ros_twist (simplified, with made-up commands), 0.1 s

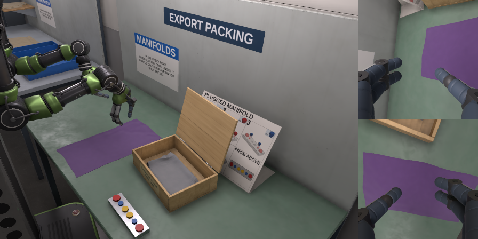R 455 -136 204, 0 0 -100, -87 -50 0, 50, tips 0 -34 145, 12 33 147, -12 33 146. L 453 64 254, 65 -27 -71, -76 -21 -62, 50, tips 0 34 146, 12 -33 147, -12 -33 146. Base. Camera 193 -1185 871, 39 75 -54, 89 -45 1

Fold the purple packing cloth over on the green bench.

right_twist: {linear: {x: 0.000, y: 0.000, z: 0.000}, angular: {x: 0.00, y: 0.00, z: 0.00}}
right_gripper: {position: 0.050}
right_thumb: {thumb_x: 0.000, thumb_y: 0.000, thumb_z: 0.000}
right_index: {index_x: 0.000, index_y: 0.000, index_z: 0.000}
right_middle: {middle_x: 0.000, middle_y: 0.000, middle_z: 0.000}
left_twist: {linear: {x: 0.000, y: 0.000, z: 0.000}, angular: {x: 0.00, y: 0.00, z: 0.00}}
left_gripper: {position: 0.050}
left_thumb: {thumb_x: 0.000, thumb_y: 0.000, thumb_z: 0.000}
left_index: {index_x: 0.000, index_y: 0.000, index_z: 0.000}
left_middle: {middle_x: 0.000, middle_y: 0.000, middle_z: 0.000}
cmd_vel: {linear: {x: -0.043, y: 0.156}, angular: {z: -0.01}}
